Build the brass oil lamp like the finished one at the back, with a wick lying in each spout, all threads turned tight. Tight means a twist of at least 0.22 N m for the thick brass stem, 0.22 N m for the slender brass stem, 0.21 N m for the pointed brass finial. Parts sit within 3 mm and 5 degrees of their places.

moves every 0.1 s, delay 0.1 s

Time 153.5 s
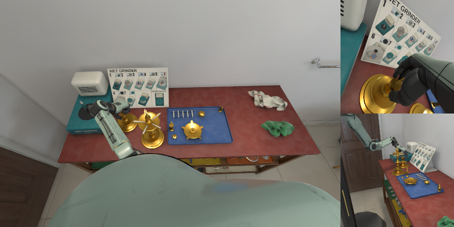C556 R421706384500600499530500595039t519526648i531584650m508585650r486550574e468654284 E477557

R499500499500467501500r500498505
R500500499500469501500r500499503
R500500500500470501500
R500501500500470501500
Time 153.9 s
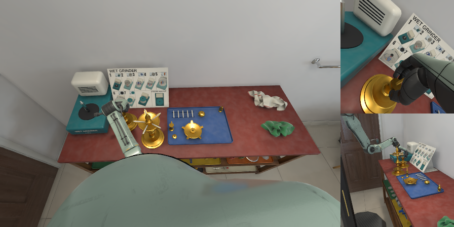C556 R421706384501600500482500598037t520528648i531584650m508584650r486548579e475657281 E477557

R499500500500470501500
R499500500500474501500
R499499501500485501500
hold
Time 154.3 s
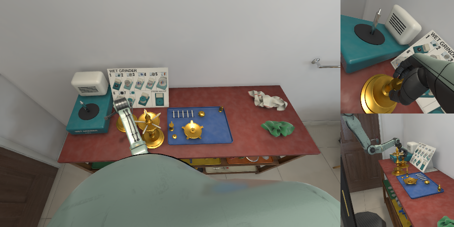C556 R421706384501600500447500585037t520528648i531584650m508584650r486548579e477657283 E477557

R500500499
hold
Rt500502500i500498500m500498500
Rt500504500i500496500m500495500
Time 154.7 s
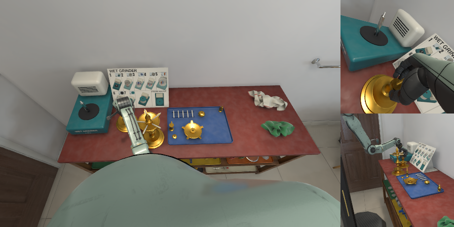C556 R421706384500600500443500582037t520528648i531584650m508584650r486548579e478656284 E477557

Ri500496500
Rt500504500i500496500m500495500
Rt500499500i500495500m500495500
Rm499500500
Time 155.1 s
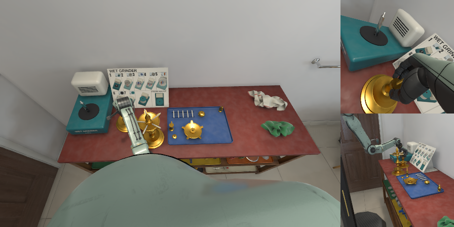C556 R421706384500600500444500583029t520531649i531579650m508580650r486548579e477656284 E477557

Ri500498500m500501500
Rt500507499m500498499
Rt500512498i499497499m500494498r500500497
Rt500509499m500495499r500500496
R500500500500503500500
R500500501500514500500t500508498i499496498m500495498r500500497
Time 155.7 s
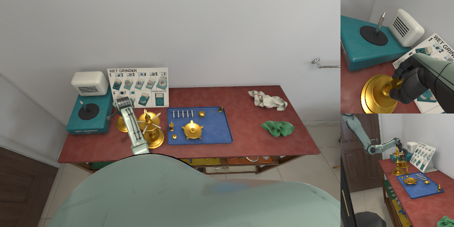C556 R421706384500600500444500583027t520532649i531577650m508578650r486548576e477656284 E477557

R501500501500525500500t501510498i499495499r500500497
R501500500500529500500m500495498r500500497
R501499500501530500500t501512497i499495499m500494498r500501497
R501500501500530500500t501513497i499494498r500501497
